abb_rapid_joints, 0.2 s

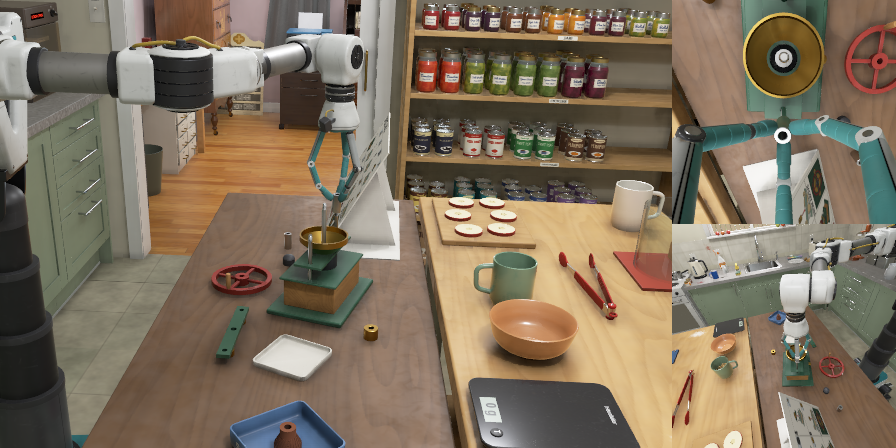R joints 89 9 -88 66 88 -91 -70, 688 10 209, 0 0 -100, -59 81 0, 12, tips 0 -14 198, 11 6 198, -10 6 198. Torso joints 474. Base. Camera 564 -1395 700, 8 93 -37, 100 -8 3
MoveAbsJ [88.9,9.0,-88.2,65.7,88.0,-91.0,-69.7], vmax, fine, tool0;
g_MoveTo 12.4;
Set_thumb [0.0,-13.7,198.2];
Set_index [10.7,6.1,197.9];
Set_middle [-10.3,5.8,198.0];
Set_torso [474.2];
Set_base [0.0,0.0,0.0];

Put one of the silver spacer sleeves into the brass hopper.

MoveAbsJ [86.8,8.9,-88.9,65.5,86.5,-89.2,-69.8], vmax, fine, tool0;
g_MoveTo 0.0;
Set_thumb [0.0,-6.2,195.9];
Set_index [1.0,0.3,194.3];
Set_middle [-0.9,-1.0,194.0];
Set_base [0.1,0.0,0.0];
